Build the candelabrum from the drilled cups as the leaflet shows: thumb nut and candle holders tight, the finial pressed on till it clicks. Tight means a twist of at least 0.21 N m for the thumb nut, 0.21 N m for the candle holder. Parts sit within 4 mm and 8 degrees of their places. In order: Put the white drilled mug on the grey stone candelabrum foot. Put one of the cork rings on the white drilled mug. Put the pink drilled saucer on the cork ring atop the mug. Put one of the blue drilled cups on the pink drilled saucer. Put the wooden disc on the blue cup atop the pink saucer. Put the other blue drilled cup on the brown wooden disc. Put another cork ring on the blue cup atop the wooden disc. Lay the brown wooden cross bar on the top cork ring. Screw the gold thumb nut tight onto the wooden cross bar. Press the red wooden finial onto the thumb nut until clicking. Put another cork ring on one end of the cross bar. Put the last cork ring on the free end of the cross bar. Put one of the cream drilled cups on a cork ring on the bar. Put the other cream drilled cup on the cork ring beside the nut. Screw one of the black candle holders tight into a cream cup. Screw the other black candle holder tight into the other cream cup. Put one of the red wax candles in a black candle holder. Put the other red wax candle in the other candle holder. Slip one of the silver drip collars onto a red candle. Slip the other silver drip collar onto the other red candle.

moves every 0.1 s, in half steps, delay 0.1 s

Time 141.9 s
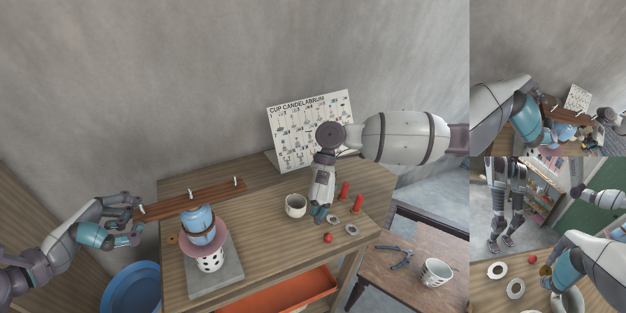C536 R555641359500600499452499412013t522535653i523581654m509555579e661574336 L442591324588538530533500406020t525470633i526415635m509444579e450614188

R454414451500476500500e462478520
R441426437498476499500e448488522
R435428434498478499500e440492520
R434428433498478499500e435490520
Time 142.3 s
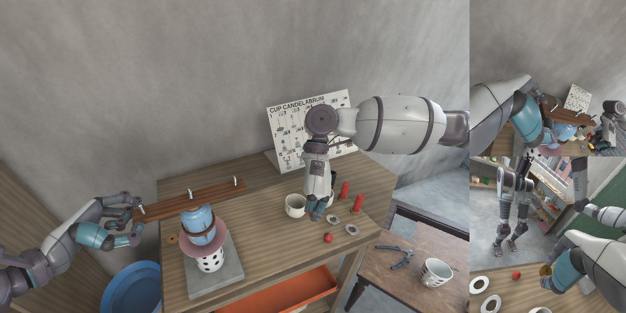C536 R543622347500600499468499405013t522535653i523581654m509555579e652569341 L442591324588537530533500406020t525470633i526415635m509444579e450614188

R435426434500478500500
R435430434500476500500
R435428436498476499500
R429426442498476499500
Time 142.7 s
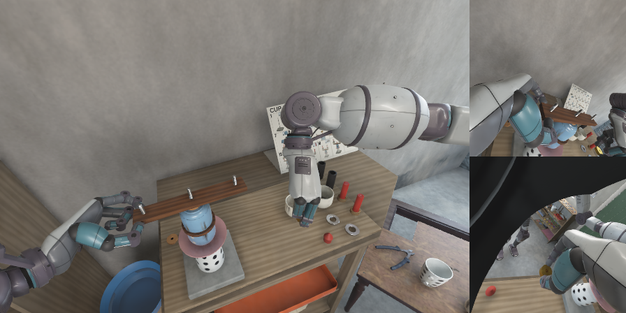C536 R530607334500600500484500401013t522535653i523581654m509555579e637567345 L442591324588538530533500405020t525470633i526415635m509444579e450614188

R424426451500478500500e401474515
R420424464500476500500t502511498m500501500e394466512
R416422475500476500500e387464508
R412424487500476500500e384456501
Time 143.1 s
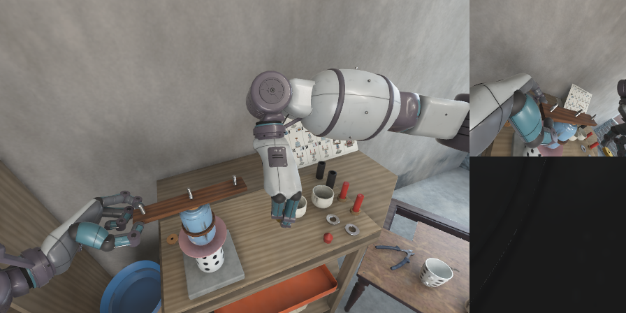C536 R514591326500600500501500400013t522535653i523581654m509556579e616561347 L442591324588538530533500405020t525470633i526415635m509444579e450614188

R411430498498476499500e388430502
R409428508500476500500e393404497
R408428515502478501500e394396491
R410430516502478501500e395390480
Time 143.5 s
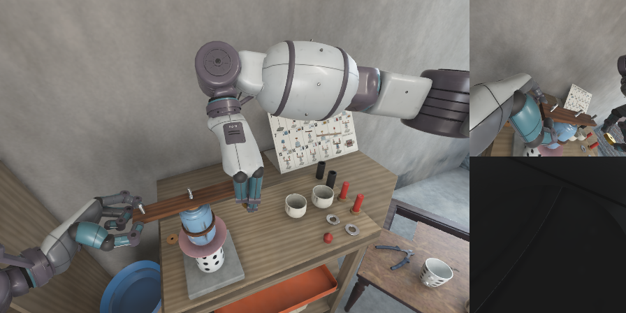C536 R498579327500600498516498401013t522535653i523581654m509556579e598549347 L442591324588538530533500405020t525470633i526415635m509444579e450614188

R410430516502478501500e393386470
R407428516502478501500e391388458
R407430516502478501500e384400445
R417462515502480501500e397424443
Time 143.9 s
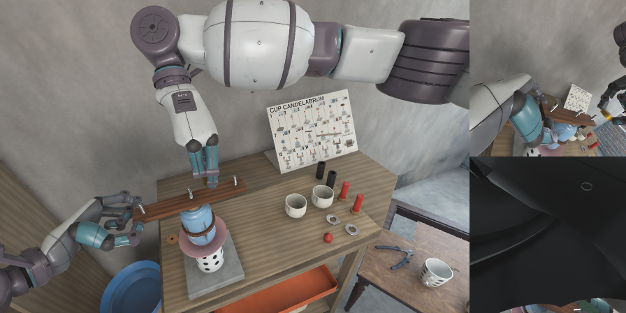C536 R479564330500600498531498405013t522535653i523581654m509556579e576527342 L442591324588538530533500405020t525470633i526415635m509444579e450614188

R434510513504482502500e420466451
R461552509504488500500e448508470
R484558505502494501500e478524490
R498540504502498501500
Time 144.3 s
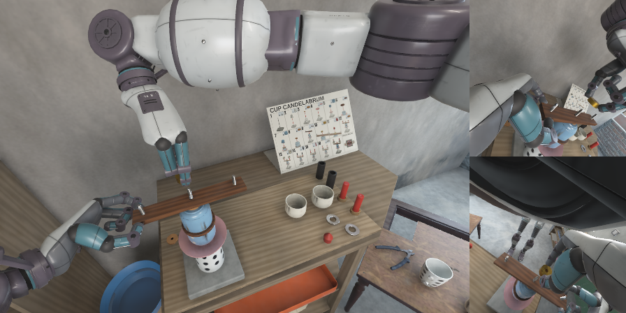C536 R467567332500600498541499409013t522535653i523581654m509556579e558519332 L442591323588537530533500406020t525470633i526415635m509444579e450614188

R504518502
hold
hold
hold
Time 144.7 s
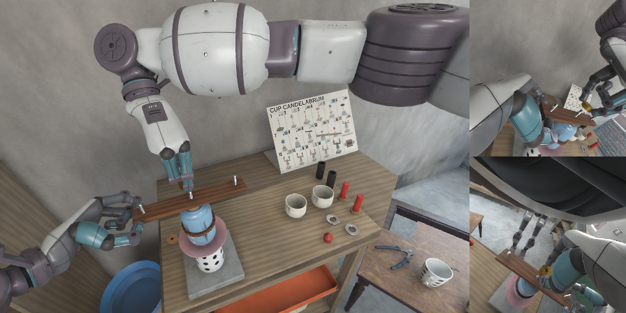C536 R467570333499600499542499409013t522535653i523581654m509556579e558521332 L442591324588538530533500406020t525470633i526415635m509444579e450614188

hold
hold
R501500503
hold
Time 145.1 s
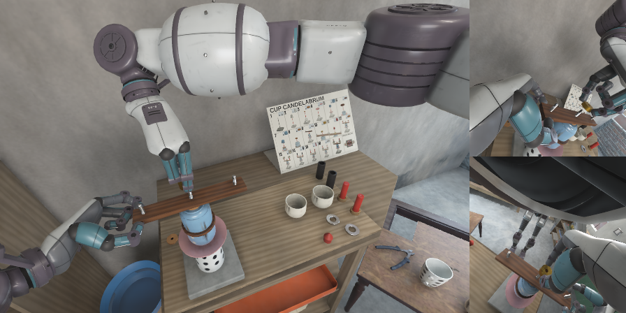C536 R467570333500600499541499409013t522535653i523581654m509556579e558521332 L442591324588538530533500406020t525470633i526415635m509444579e450614188

hold
hold
R500506500
R500510500
R500516500
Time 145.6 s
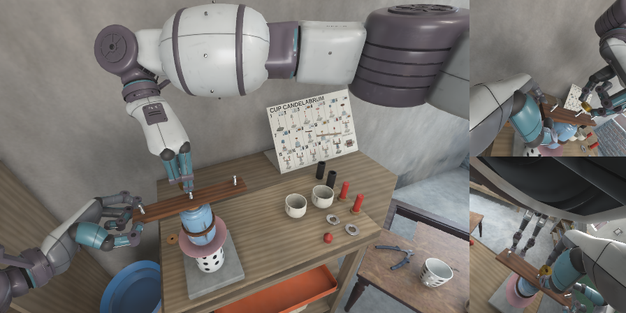C536 R467571333500600499541499409013t522535653i523581654m509556579e558522332 L442591324588538530533500406020t525470633i526415635m509444579e450614188

R499516502498500499500
R500514500
R500510500
R500506500
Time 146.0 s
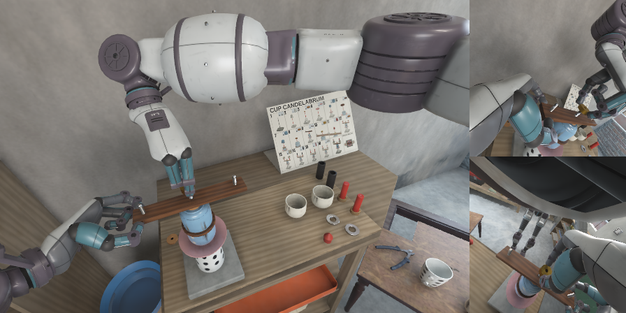C536 R467574333500600498541498409013t523535653i523581654m509556579e558524332 L442591324588538530533500406020t525470633i526415635m509444579e450614188

Rt500511497
hold
hold
hold
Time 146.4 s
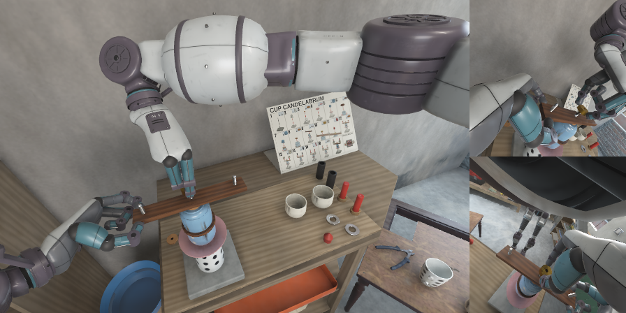C536 R467575333500600498541498409013t522535653i523581654m509556579e558524332 L442591324588538530533500406020t525470633i526415635m509444579e450614188

hold
R501498498
hold
hold
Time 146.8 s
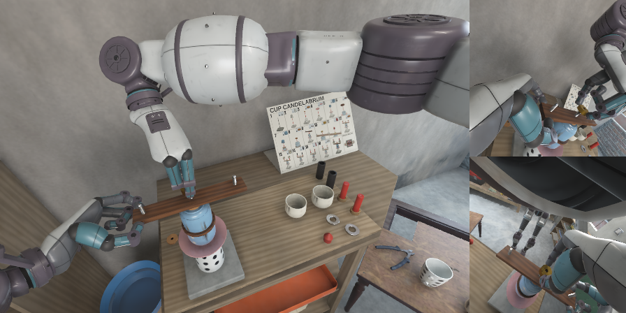C536 R467574333500600498541498409013t522535653i523581654m509556579e558524332 L442591324588538530533500406020t525470633i526415635m509444579e450614188

hold
R498506499
R500514500
R501522498499500502500
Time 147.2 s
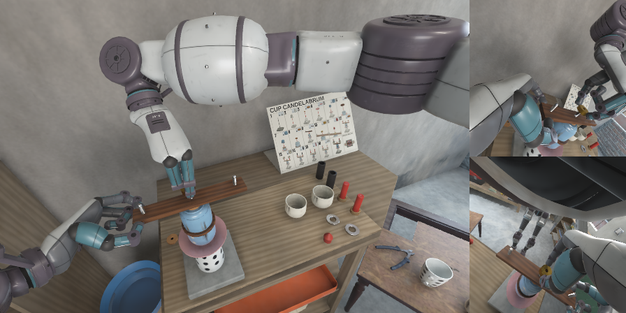C536 R467576333500600498541498409013t522535653i523581654m509556579e558525332 L442591324588538530533500406020t525470633i526415635m509444579e450614188

R500524500
R500520500
R500514500e500502500
R501508498e500498500
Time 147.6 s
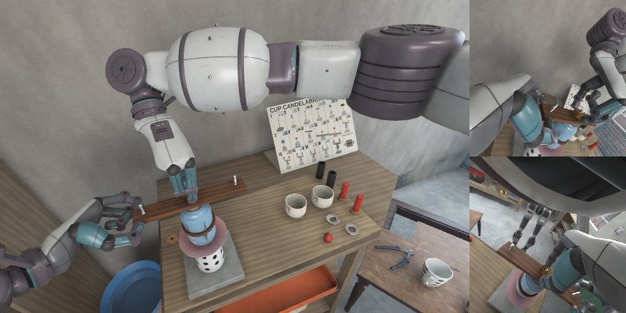C536 R468580333499600498541498409013t522535653i523581654m509556579e558527333 L442591324588538530533500406020t525470633i526415635m509444579e450614188

Re500498500
hold
hold
R500500500498536499500
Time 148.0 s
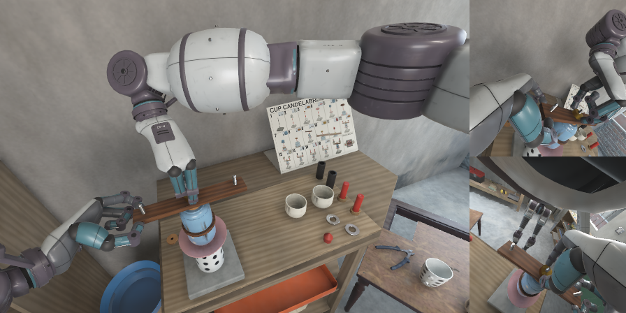C536 R468580333499600498541498409013t522534653i523581654m509556579e558527332 L442591324588538530533500406020t525470633i526415635m509444579e450614188

R500500500498570499500t500510497i501491498e567506540
R504500502498588499500t499510498i501492499
R504500500498590499500e601500549
R502500501497592501500t501509498
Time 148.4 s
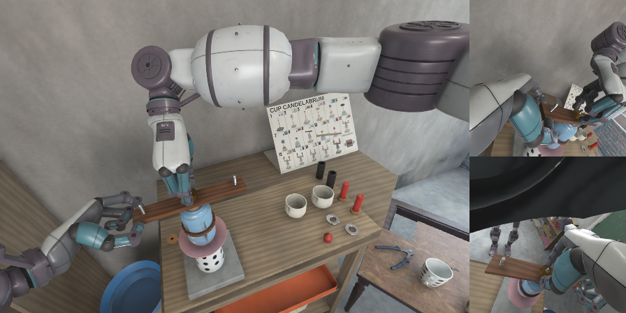C536 R468580333500600498497498400014t520534653i523581655m509556579e568527338 L442591324588538530533500406020t525470633i526415635m509444579e450614188

R502500501499592502500t503509498e610488540
R504500502498590504500
R504500500498590504500e600466526
R504502500496588503500
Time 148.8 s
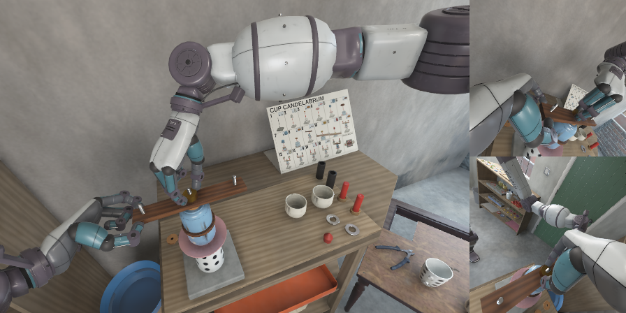C536 R468580334500600498438499422014t520534653i523581655m509556579e588525346 L442591324588538530533500406020t525470633i526415635m509444579e450614188

R504500500499586502500e572436509
R503502499499580502500
R503500499499572502500
R503502499500566500500e519410485
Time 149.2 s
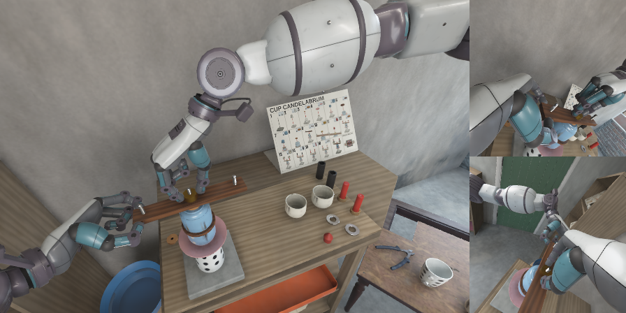C536 R468580334500600497405499469013t520534653i523581655m509556579e602513348 L442591324588537530533500406020t525470633i526415635m509444579e450614188

R503502499500564500500
R504500497500562500500
R504502497501560498500
R504502497501560498500t504508498i501492497e483456482
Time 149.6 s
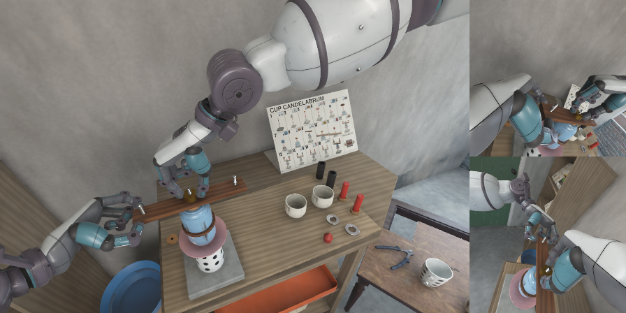C536 R468580334499600496401499513013t520535653i523582655m509556579e604496344 L442591324588537530533500405020t525470633i526415635m509444579e450614188

R503502499501562498500e488500498
R501502498501566498500e484536509
R500500500502576496500e463526501
R499500497502586496500
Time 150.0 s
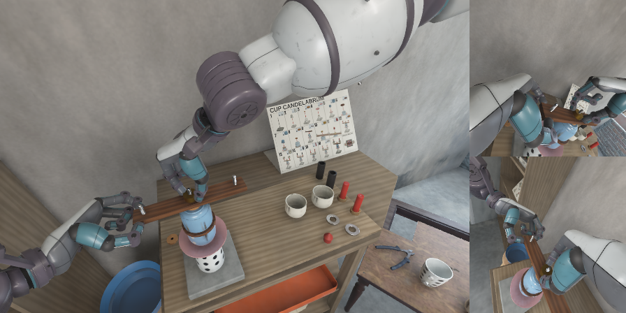C536 R469581334499600496421502561013t522536653i523582654m509556579e599495343 L442591324588538530533500405020t525470633i526415635m509444579e450614188

R499500497502590496500e422478472
R497500496503590495500
R498500499503590495500e405480461
R498500499503578495500
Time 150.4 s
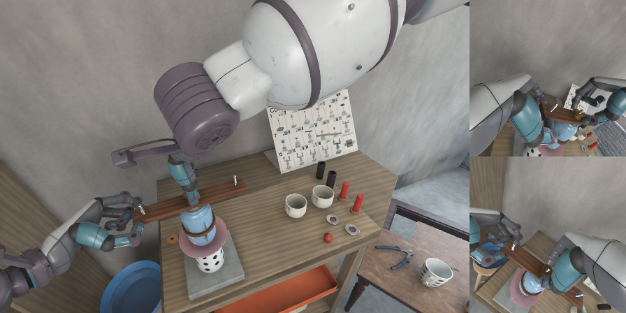C536 R469581333498600496472503596013t522535653i523582654m509556579e584492338 L442591324588537530533500405020t525470633i526415635m509444579e450614188

R498500499502546496500
hold
hold
R500498500t502506499i501492499
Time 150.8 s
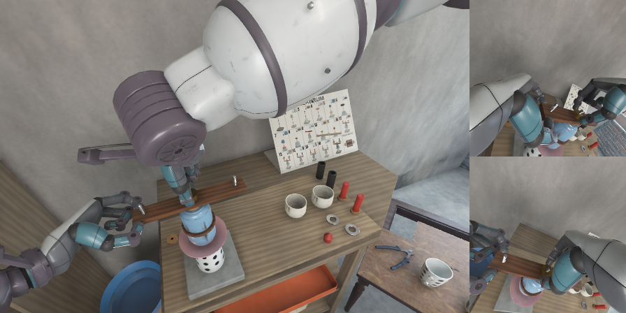C536 R469581333499600497492503600013t522535653i523582654m509556579e578492335 L442591324588538530533500405020t525470633i526415635m509444579e450614188

R498496499t500503500i500497500
Rt499500500i500501500
R498496499500492500500t500499500
R500496500502456501500e540496514
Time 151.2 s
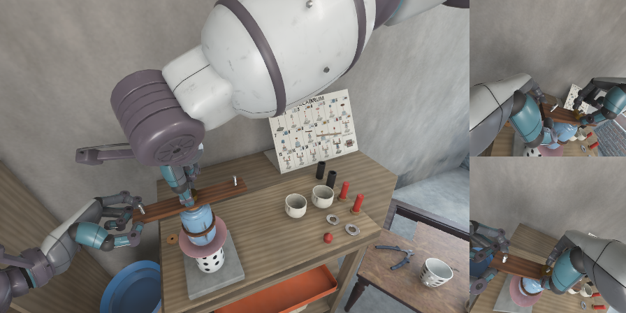C536 R468580333499600497490503599015t522534653i523584654m509556579e578491335 L442591324588538530533500405020t525470633i526415635m509444579e450614188

R500496500502420501500t500499500i500500499
R504498502501400503500t500497500i500502500e595518539
R504502502498396504500t500496500i499504500e595530539
R502502501498404504500t500496500m500500501e581516527
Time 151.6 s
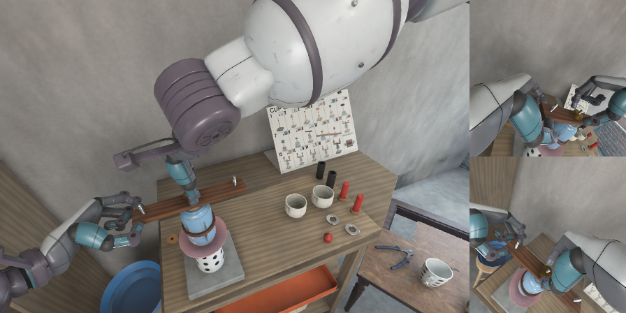C536 R468580333500600498441502581017t522532653i523585654m509556579e589492339 L442591323588538530533500406020t525470633i526415635m509444579e450614188

R499498502498416504500t500496500m500499506
R499496502498424504500i500501500m500498509e550522517
R501502503498430504500t500498500i500501500m500498509
R499500502497434505500m500500507
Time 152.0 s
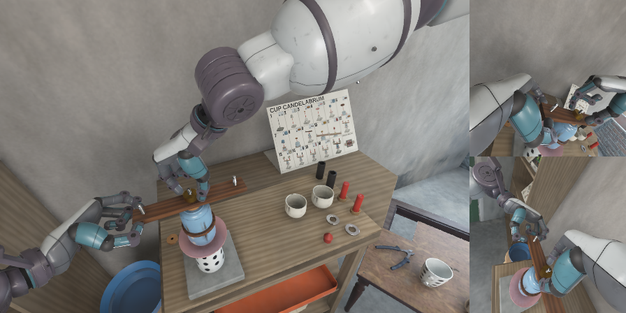C536 R468580333501600498406501534022t522528653i522588654m509554586e602496344 L442591323588538530533500406020t525470633i526415635m509444579e450614188

R501500503498438504500t500499500i500501500m500501505e518550517
R499500502498438504500m500500503e507550513
R497498501499436502500m499500502
R497500501499436502500
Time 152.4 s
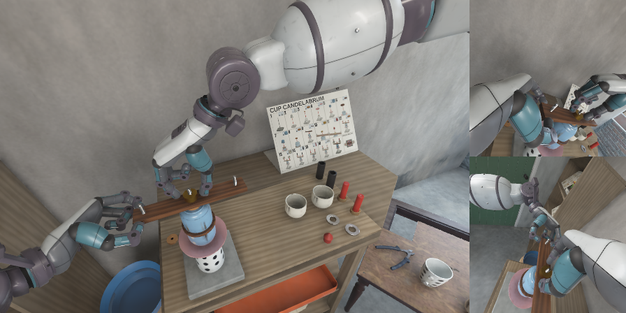C536 R468579333499600498400499490024t522527653i522589654m509554592e605505347 L442591324588538530533500405020t525470633i526415635m509444579e450614188

R499504502497432501500
R499502502497424501500e458572502
R497500501500416500500
R498500499500408500500
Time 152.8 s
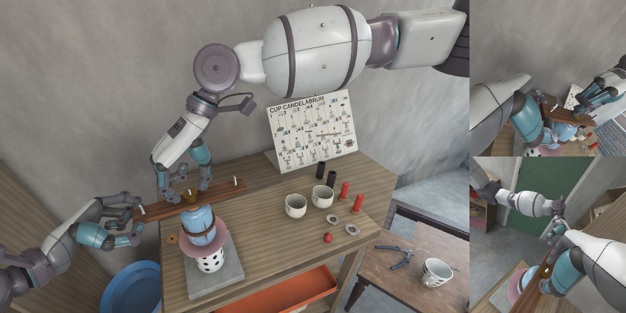C536 R468579334498600498417498444024t522527653i522589654m508554592e601520348 L442591324588538530533500406020t525470633i526415635m509444579e450614188

R497500496500398500500e397540472
R498502499500392500500
R496500498501390498500e370506451
R497504496502390496500
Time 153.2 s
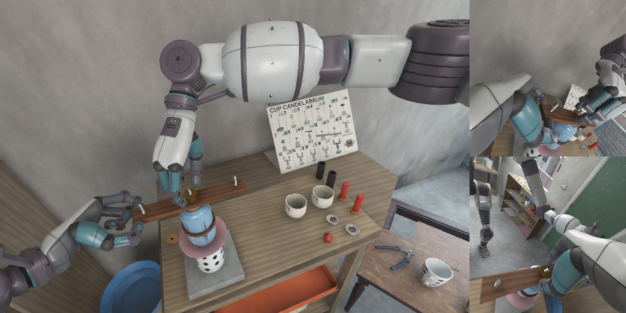C536 R468579334497600497484497401024t522527653i522589654m508554592e577529342 L442591324588538530533500405020t525470633i526415635m509444579e450614188

R497500496504390497500e379488438
R499498497504416497500
R501496498502458496500
hold
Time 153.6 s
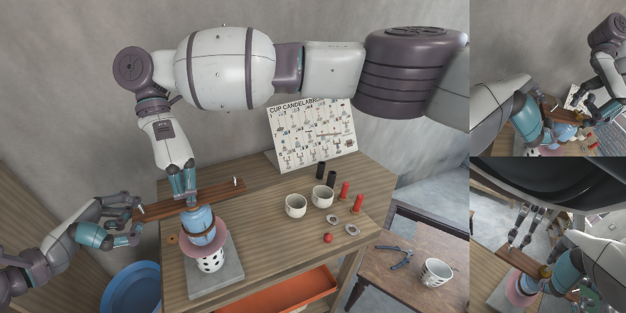C536 R467579333498600497539498408024t522527653i522589654m508554592e560528333 L442591323588537530533500405020t525470633i526415635m509444579e450614188

hold
hold
hold
hold
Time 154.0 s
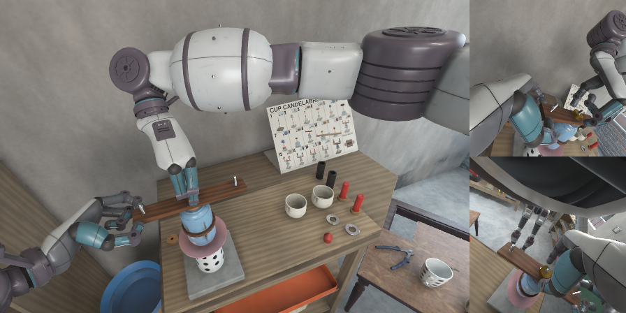C536 R468579333499600497539498408024t522527653i522589654m508554592e559528333 L442591324588538530533500405020t525470633i526415635m509444579e450614188

R498502499
hold
hold
hold
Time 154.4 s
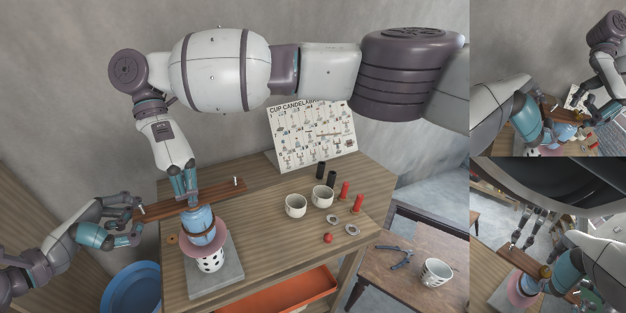C536 R468580333499600497539498408024t522527653i522589654m508554592e559528333 L442591324588538530533500406020t525470633i526415635m509444579e450614188

Ri500501500
R501502498t500503500i500498500
R502504501t500504500i500497500
R502504501
R502502501500502500500t500503500i500497500
R500500500t500503500i500497500
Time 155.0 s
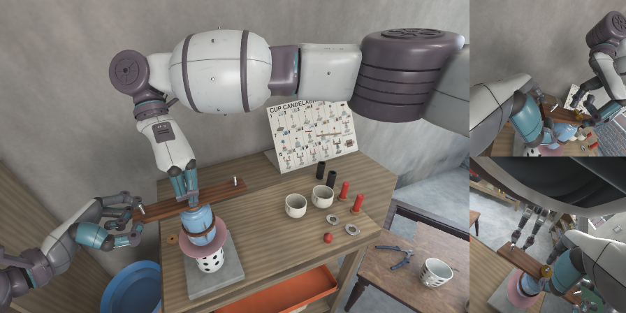C536 R468580333499600497539498408020t522530653i523587654m508554592e559528333 L442591324588538530533500406020t525470633i526415635m509444579e450614188

Ri500497500
R500498500500502500500t500503500i500497500
R500500500500508500500t499498500i500496500
R500500500500534500500e531500519
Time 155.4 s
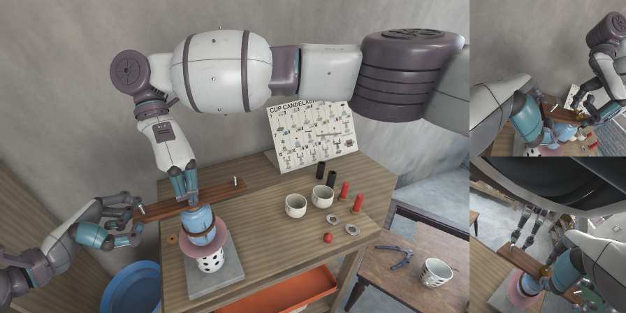C536 R468580333499600497538498408016t522532653i523584654m508554592e559528333 L442591324588538530533500405020t525470633i526415635m509444579e450614188

R502502501500562500500i500496500
R504500502498582499500t500503500i500499500e587504546
R504500502498588499500t501507499i501496499m500500498
R501498503497590501500t501511498i501493498m501500496e604496544
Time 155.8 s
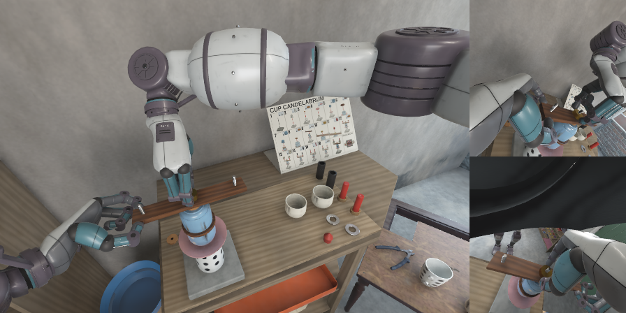C536 R468581333500600498503498400016t521531653i523581655m508554592e569529339 L442591323588537530533500406020t525470633i526415635m509444579e450614188

R500498500499592502500t501509498
R502498501499592502500t501509498i501492498m500500496e606480534
R502498501498590504500m500500496
R502498501498588504500m500500496e587458519
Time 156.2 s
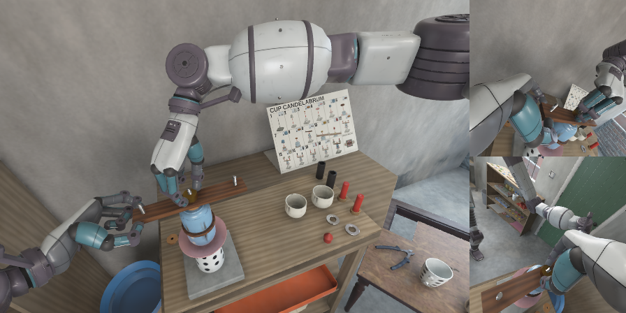C536 R468581333501600499443500418013t521534653i523581654m509554588e589527346 L442591324588538530533500406020t525470633i526415635m509444579e450614188

R502498501498586504500m500500496
R503498499498578504500e555428502
R503498499499572502500m500500496
R503498499499568502500
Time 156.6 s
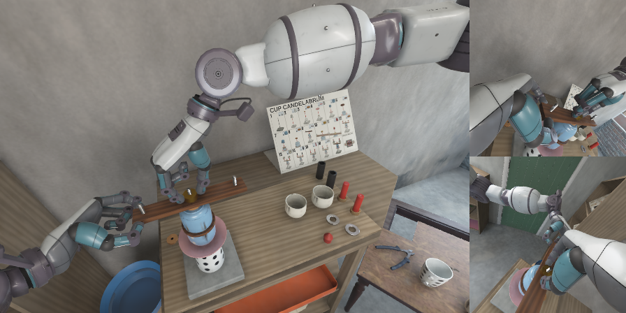C536 R468581333500600498405499470013t520534653i524582654m509554583e604512348 L442591324588537530533500406020t525470633i526415635m509444579e450614188

R503498499499564502500t502507499m500500497e505414482
R503498499500562500500i501491498m500501498
R503498499501562498500e486434479
R503500499501564498500e489480492
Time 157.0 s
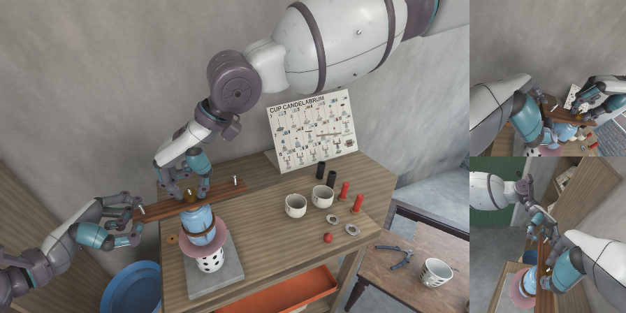C536 R468581334499600497400500509013t521535653i523582655m509555580e604499345 L442591324588537530533500405020t525470633i526415635m509444579e450614188

R502500501501566498500e487514502
R502500501501574498500
R502500501501582498500
R501498498504588497500
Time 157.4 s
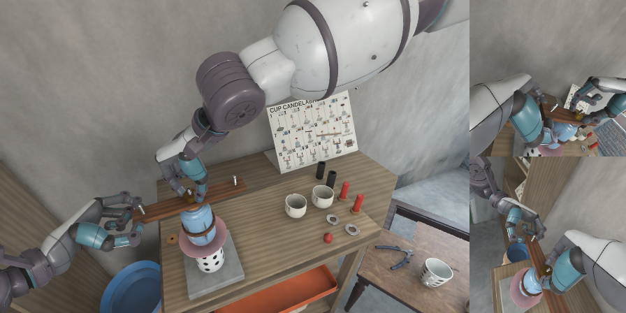C536 R468581334499600496415502553013t521535653i523582655m509555579e601498344 L442591324588538530533500406020t525470633i526415635m509444579e450614188

R499500497502590496500e421472469
R499500497502590496500
R500500500502590496500e407484462
R501500498503568495500
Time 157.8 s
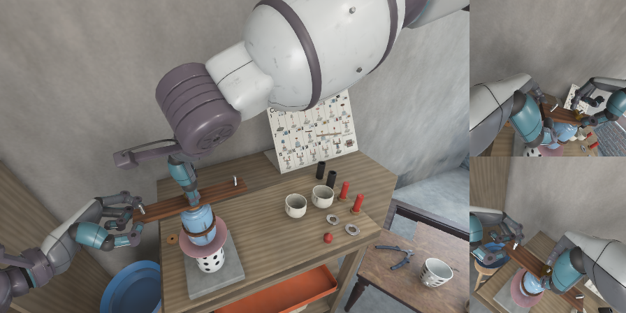C536 R468581333498600496469503595014t521535653i523582655m509555579e583494338 L442591324588538530533500405020t525470633i526415635m509444579e450614188

R501498498502536496500
hold
hold
Rt501504499i500495499
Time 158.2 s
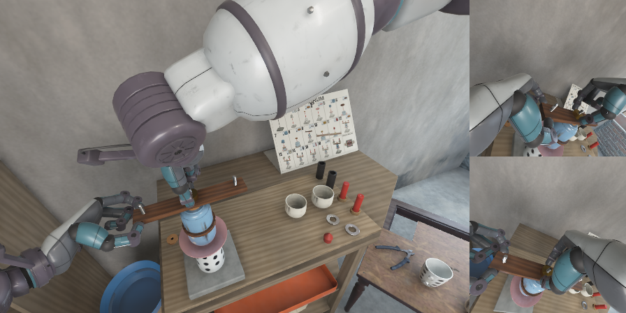C536 R468581333498600497492503600014t521534653i524582655m509555579e578493336 L442591324588537530533500405020t525470633i526415635m509444579e450614188

Rt500502500i500497500
R501496498501498498500t499500500i500499500
R501496498i501500500
R500496500500492500500t500499500i500500499
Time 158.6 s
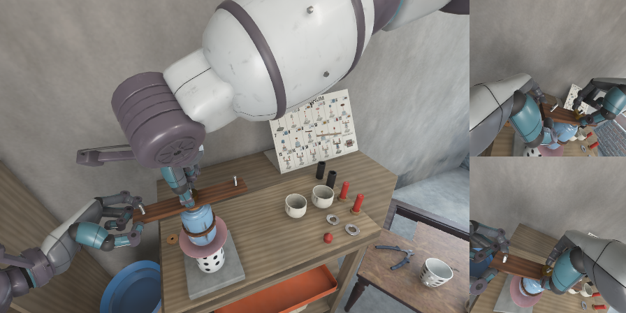C536 R468581333499600498492502600015t521534653i523583655m509555579e578493336 L442591324588538530533500405020t525470633i526415635m509444579e450614188

R500496500499458502500i500500499e540496514
R500498500499420502500t500498500i499501500
R503498499501400503500t500494500i499505500m500500501e596516537
R504500502500396504500i499506500m500499507
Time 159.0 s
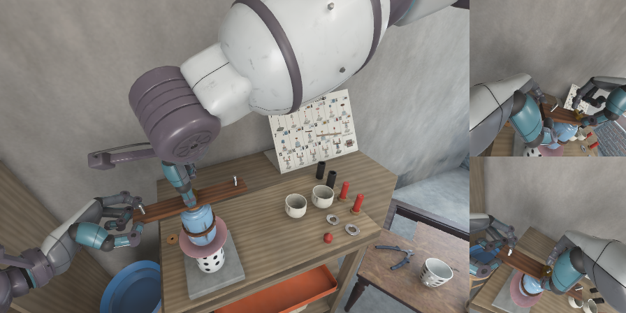C536 R468580333500600498456502590017t521532653i523585655m509555579e590494340 L442591324588538530533500405020t525470633i526415635m509444579e450614188

R502498501500404504500m500500507e579518526
R501502503498416504500i500502500m500500507e562514519
R497500501498424504500m500500507
R499498502498430504500m500499506
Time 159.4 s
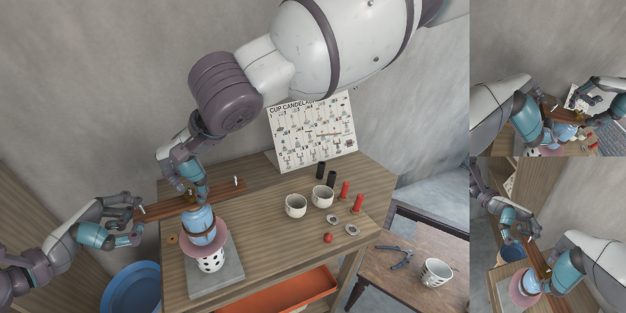C536 R468580333500600498414501551024t521527653i522590654m509555586e600496343 L442591324588538530533500406020t525470633i526415635m509444579e450614188

R499498502498434504500
R501500503498436504500m500500502e516546513
R499502502496436503500e505550512
R497498501499436502500
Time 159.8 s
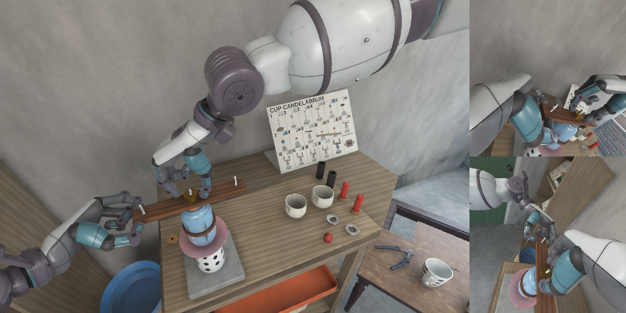C536 R468580333499600499400499501024t521527653i522590655m509554592e606506347 L442591324588538530533500406020t525470633i526415635m509444579e450614188

R497504501499434502500
R497502501499432502500
R499500502497424501500e457570500
R498502499498416499500
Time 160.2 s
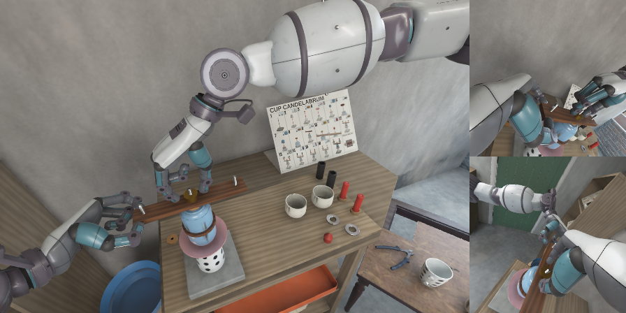C536 R468579333499600499408498461024t521527653i522590655m509554593e603517349 L442591324588538530533500406020t525470633i526415635m509444579e450614188

R496500498500406500500e414548483
R496502498500398500500
R498502499501392498500e380522461
R498502499501390498500
